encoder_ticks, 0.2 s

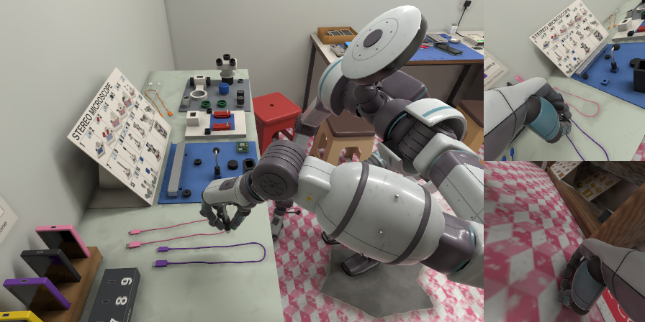R joints 35 40 -56 81 -23 -11 53, 382 -204 -1, 0 0 -100, 81 59 0, 0, tips 24 44 133, 27 71 135, 9 55 86. L joints 157 64 -96 106 102 -64 4, 777 270 914, 0 0 -100, -78 63 0, 6, tips 21 -44 152, 33 -68 154, 9 -71 154. Torso joints 147. Base. Camera 881 694 1478, -24 -72 -65, -95 32 -1
2451,2501,1412,2969,1791,1920,2646,0,24,44,133,27,71,135,9,55,86,3833,2776,951,3250,3205,1315,2094,6,21,-44,152,33,-68,154,9,-71,154,147,0,0,2048

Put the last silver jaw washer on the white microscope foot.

2453,2502,1410,2971,1792,1917,2645,0,24,47,132,27,69,134,9,55,85,3834,2776,951,3250,3205,1314,2094,0,24,-67,143,30,-55,149,8,-58,147,147,0,0,2048
